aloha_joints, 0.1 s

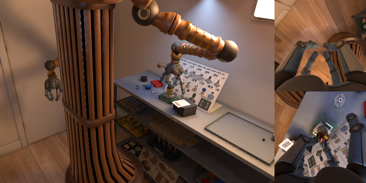R joints 49 71 -115 121 60 -80 86, 493 -139 923, 0 0 -100, 99 -10 0, 2, tips 0 -11 178, 115 0 177, 0 11 178, -115 0 177. L joints 44 43 127 102 -35 -76 20, -115 559 702, 0 0 -100, 99 17 0, 30, tips 0 25 179, 24 0 179, 0 -25 179, -25 0 179. Torso joints 485. Base. Camera -652 -1023 1589, 60 66 -45, 76 -65 5
[0.773, 0.759, 2.210, 1.780, -0.606, -1.318, 0.346, 0.15, 0.000, 0.025, 0.179, 0.024, 0.000, 0.179, 0.000, -0.025, 0.179, -0.025, 0.000, 0.179, 0.849, 1.240, -2.016, 2.119, 1.048, -1.392, 1.494, 0.01, 0.000, -0.011, 0.178, 0.115, 0.000, 0.177, 0.000, 0.011, 0.178, -0.115, 0.000, 0.177, 0.485, 0.000, 0.000, 0.000]

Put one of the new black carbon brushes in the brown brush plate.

[0.773, 0.759, 2.210, 1.780, -0.606, -1.318, 0.346, 0.15, 0.000, 0.025, 0.179, 0.025, 0.000, 0.179, 0.000, -0.024, 0.179, -0.024, 0.000, 0.179, 0.852, 1.241, -2.016, 2.121, 1.049, -1.392, 1.493, 0.00, 0.000, -0.008, 0.176, 0.116, 0.000, 0.177, 0.000, 0.006, 0.175, -0.115, 0.000, 0.178, 0.485, 0.000, 0.000, 0.000]
